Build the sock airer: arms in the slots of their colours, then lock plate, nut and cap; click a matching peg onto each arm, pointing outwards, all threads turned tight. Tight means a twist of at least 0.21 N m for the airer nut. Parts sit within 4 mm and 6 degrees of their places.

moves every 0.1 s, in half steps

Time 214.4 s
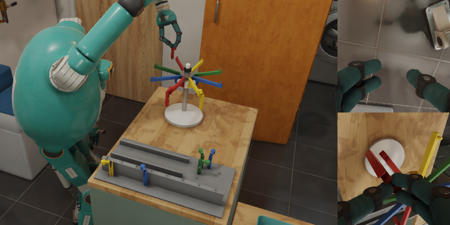C536 R506661603533586461588457479000t500491643i512505646m488509645e464601554 L394862663494599492481491402030t500524646i512477647m488477647e388731686

hold
hold
R502502500
R513510506502504500500
R524520510502506500500i500473482m500481491
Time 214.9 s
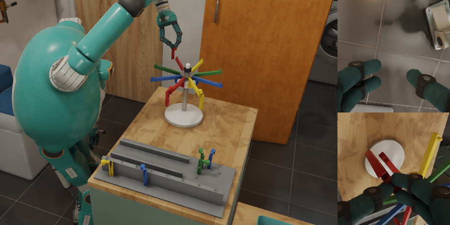C536 R507662604533586462587457478000t500491643i512505646m488509645e465602555 L394862663494599492481491402030t500524646i512477647m488477647e388731686

R520528509
R509530503500502500500
R502528500e503504504
R500524498
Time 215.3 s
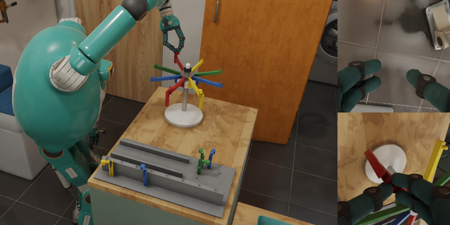C536 R509668605532586461587457476000t500491643i512505645m488509645e467605557 L394862663494599492481491402030t500524646i512477647m488477647e388731686

R500516500
R502514500
R500510500i500472481
R500508500
